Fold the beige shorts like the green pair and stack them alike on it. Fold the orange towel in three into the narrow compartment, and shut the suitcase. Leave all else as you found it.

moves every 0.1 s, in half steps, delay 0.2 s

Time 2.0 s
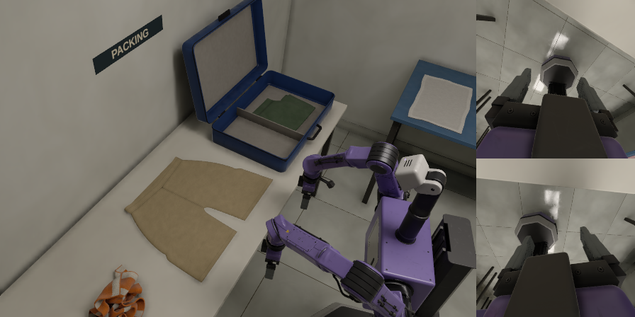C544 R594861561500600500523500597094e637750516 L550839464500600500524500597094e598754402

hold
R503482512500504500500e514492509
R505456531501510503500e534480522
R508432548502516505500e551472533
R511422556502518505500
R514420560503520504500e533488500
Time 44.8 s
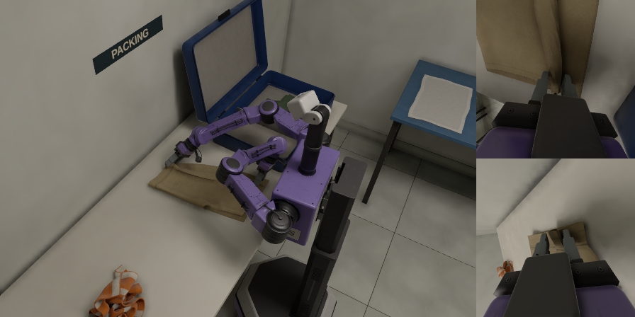C544 R437875619430565471536567565030e554814653 L544876597469593479546534582030e508807546

R507490512500500500503 L507488512500500500504e508500506
R509482518 L507480514504500497500
R513474524500500500504 L507472512509502495503
R517468530 L507466512511500494500
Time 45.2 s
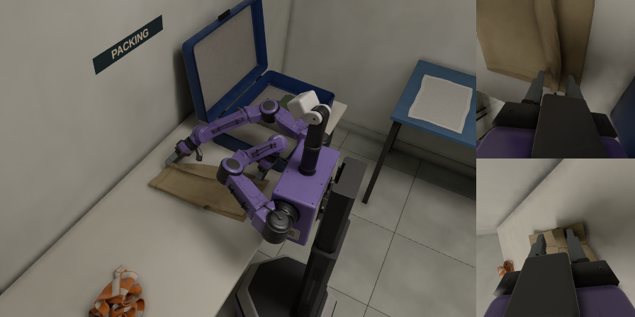C544 R438874620430565471536567565043e555814654 L545875598469593479546534582044e510807546

R518468533500500500503 L509464513514500493503
R519468531 L508464515512500493500e489494490
R519468531501498498503 L507464514513502491504e483498485
R528458524510492493500 L497456501514506489500e472498476
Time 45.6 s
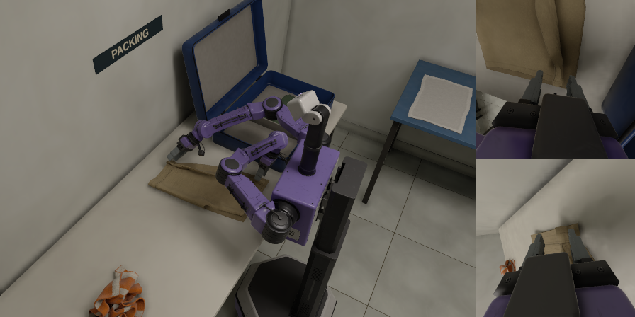C544 R441869625430565471536567565050e559811657 L546870600471595485547528584050e509805545

R539446516518484489504 L486446487517510488503e454492456
R549436509527478484500 L479436475518516486500e443494442
R553432505529476480503 L474434470517518483503e443498438
R552432507529476480500 L474434470517518483500e447504438
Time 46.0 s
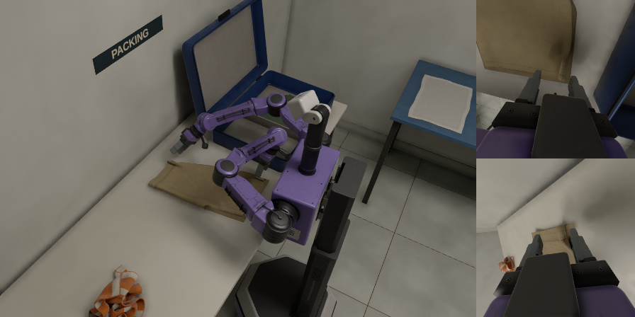C544 R447861630434570472535562571057e564806660 L546861601478597495552516584057e501804539

R551434509529476480500 L475436473514518484500e452504438
R537452506520482485500 L483454479510512489500e468506456
hold
R506494501 L497494496501502498500
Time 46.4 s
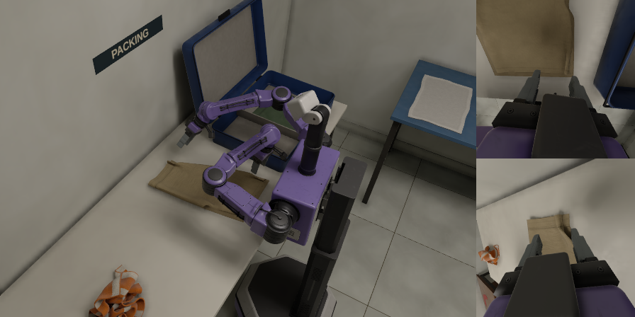C544 R454851631444579476531547583060e567799660 L542851597487599506561503580060e494804531

hold
L499500502
hold
L499500497
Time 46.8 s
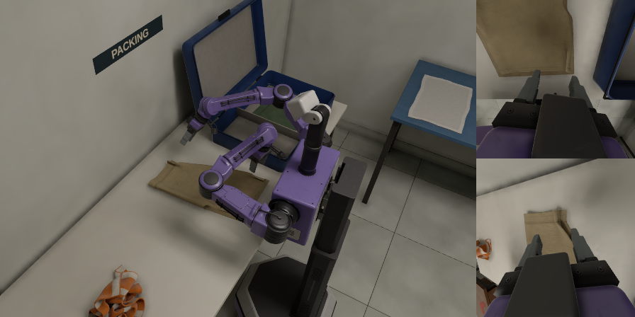C544 R457847631449583477529542586060e567797660 L541848595490599508563500578060e492805528

L495504496497504501500e498492495
L486508493495510502500e494490489
L476514489493518501500e492484483
R500498500 L467516485490524502500e490480478
